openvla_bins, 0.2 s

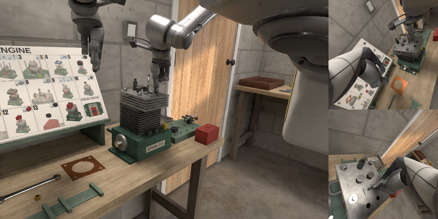R -28 -82 824, -6 95 29, 12 -28 95, 3, tips 16 37 135, 17 64 137, 7 47 81, -11 44 72. L -190 -122 600, -6 96 29, 20 30 -93, 11, tips 15 -31 134, 17 -70 136, 6 -47 80, -11 -43 71. Base. Camera 422, 6 -95 -29

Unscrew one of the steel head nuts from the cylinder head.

128 128 128 130 103 120 0 128 134 126 129 123 126 128 128 125 128 128 126 128 128 128 128 128 128 26 128 128 128 128 128 128 128 128 128 128 128 128 128 128 128
